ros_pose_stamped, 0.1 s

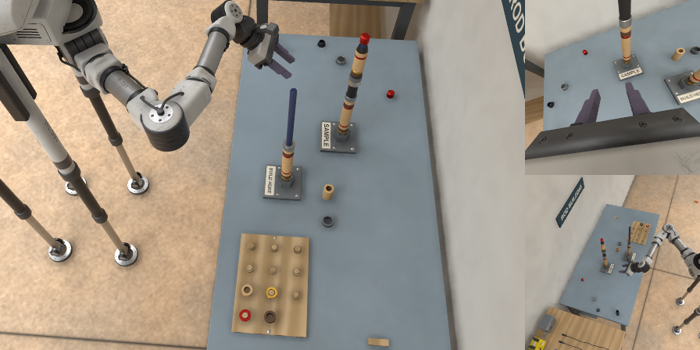R 763 55 219, 73 -12 -68, -17 -99 -1, 46. Base. Camera 715 -889 1267, -1 49 -87, 100 3 0
pose: {position: {x: 0.7626, y: 0.0549, z: 0.2188}, orientation: {x: 0.912, y: -0.077, z: 0.401, w: 0.031}}
gripper: {position: 0.0461}
base: {forward: 0.0000, left: 0.0000, turn_left: 0.000}

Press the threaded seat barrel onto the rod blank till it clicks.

pose: {position: {x: 0.7633, y: 0.1122, z: 0.2088}, orientation: {x: 0.915, y: -0.032, z: 0.402, w: 0.011}}
gripper: {position: 0.0421}
base: {forward: 0.0000, left: -0.0001, turn_left: 0.000}
